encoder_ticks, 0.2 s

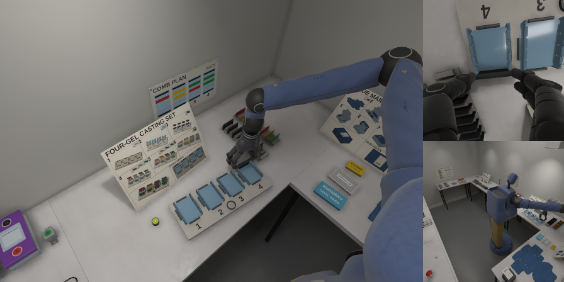R joints 103 55 -123 115 -67 -2 67, 649 -362 65, -1 0 -100, 16 99 0, 75, tips 0 -47 177, 15 45 178, -15 57 178. Torso joints 732. Base. Camera 196 169 1001, 51 -38 -77, -55 -83 5
3221,2670,649,3358,1288,2022,2813,75,0,-47,177,15,45,178,-15,57,178,732,0,0,2048

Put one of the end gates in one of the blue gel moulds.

3220,2670,648,3357,1288,2022,2813,74,0,-45,176,15,46,178,-15,57,178,732,0,0,2048
